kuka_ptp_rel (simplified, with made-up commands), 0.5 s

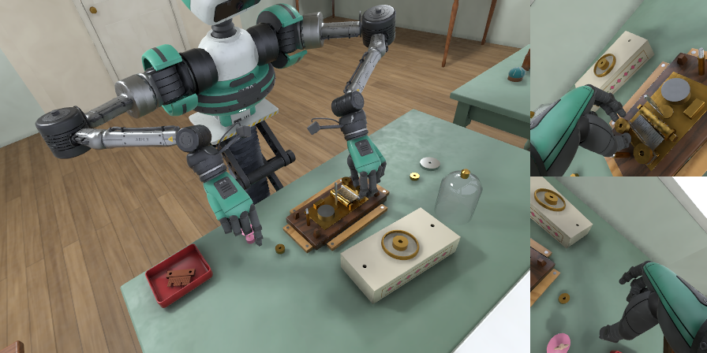R joints 113 74 -103 120 65 -64 52, 517 -270 149, 0 0 -100, 100 0 0, 54, tips 15 0 125, 15 94 125, 6 43 74, -10 40 66, -22 39 60. L joints 104 39 -106 107 56 -55 64, 543 56 67, -1 0 -100, -95 31 0, 26, tips 15 -26 125, 24 -67 125, 7 -67 125, -10 -40 65, -21 -39 59. Torso joints 216. Base. Camera 966 -426 674, -68 35 -64, 56 81 -16

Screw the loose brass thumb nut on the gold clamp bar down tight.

R: PTP_REL {A1 -0.27, A2 -0.18, A3 -0.20, A4 -0.14, A5 -0.25, A6 0.23, A7 0.17}
R: GRIP(54.3)
L: PTP_REL {A1 -4.08, A2 -16.60, A3 4.25, A4 -11.49, A5 1.85, A6 -36.20, A7 47.47}
L: SET_ring({ring_x 0.0, ring_y 0.2, ring_z 1.0})
SET_torso({t1 1.8})
